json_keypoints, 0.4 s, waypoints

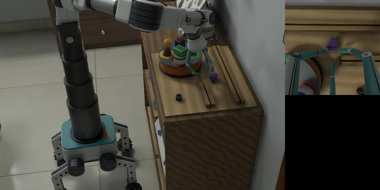R 573 -260 56, 28 -2 -96, -52 -84 -13, 46, tips 0 -29 199, 25 15 200, -25 15 199. Base. Camera 113 -1674 1174, 9 76 -64, 99 -16 -5
{"arm": {"points": [539.7, -257.9, 171.0, 590.3, -232.3, 60.2, 556.0, -288.0, 51.3], "thumb": [0.0, -29.3, 199.3], "index": [25.4, 14.7, 199.7], "middle": [-25.5, 14.8, 199.3]}, "base": [0.0, 0.0, 0.000]}

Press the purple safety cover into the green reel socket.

{"arm": {"points": [546.3, -260.2, 149.0, 597.9, -232.9, 39.0, 562.9, -288.3, 28.9], "thumb": [0.0, -29.8, 199.3], "index": [25.7, 14.3, 199.6], "middle": [-25.9, 15.2, 199.3]}, "base": [-0.1, 0.0, 0.000]}
